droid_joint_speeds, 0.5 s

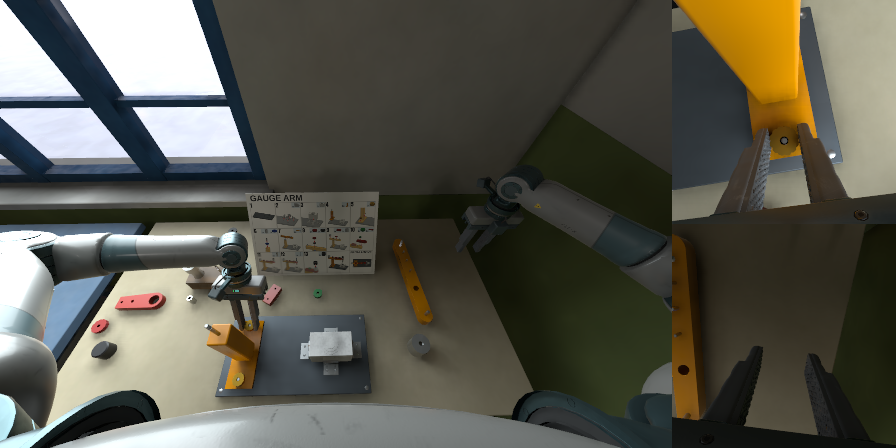R joints 47 62 -53 108 -109 94 38, 533 -421 141, 0 0 -100, 2 -100 0, 46. L joints 63 51 -100 121 82 -80 70, 328 255 38, -42 1 -91, 1 100 0, 30. Torso joints 822. Base. Head 0 50. Camera 133 -1 735, 64 0 -77, 0 -100 0

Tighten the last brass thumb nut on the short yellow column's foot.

[0.00, 0.00, 0.00, 0.00, 0.00, 0.00, 0.00, 0.64, 0.16, -0.42, -0.44, 0.27, -0.54, -0.39, -1.05, 0.79, -0.001, 0.000, 0.000, 0.000, 0.00, 0.00]
